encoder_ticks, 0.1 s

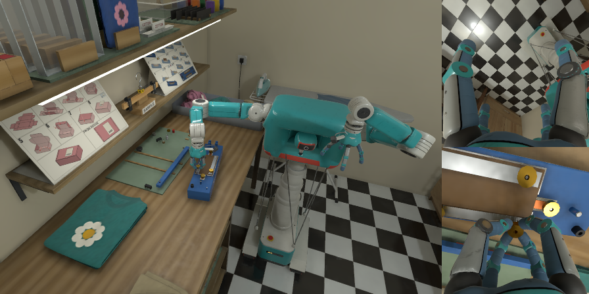R joints 25 88 -14 107 -89 97 -129, 384 -492 923, 1 0 -100, 90 -44 1, 16, tips 0 -15 123, 15 0 123, 0 14 123, -14 0 123. L joints 106 47 -52 94 -67 116 -11, 399 131 1164, 1 0 -100, 0 -100 0, 126, tips 0 73 123, 73 0 123, 0 -73 123, -73 0 123. Torso joints 385. Base. Camera 1323 -93 1773, -78 -23 -58, -31 95 4
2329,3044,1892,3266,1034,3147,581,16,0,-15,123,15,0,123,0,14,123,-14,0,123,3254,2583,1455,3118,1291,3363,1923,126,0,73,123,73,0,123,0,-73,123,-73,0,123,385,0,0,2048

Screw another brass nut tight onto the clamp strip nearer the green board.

2327,3042,1890,3267,1031,3145,581,0,0,-1,116,2,1,117,3,-7,111,2,1,115,3254,2583,1455,3118,1291,3363,1923,126,0,73,123,73,0,123,0,-73,123,-73,0,123,385,0,0,2048
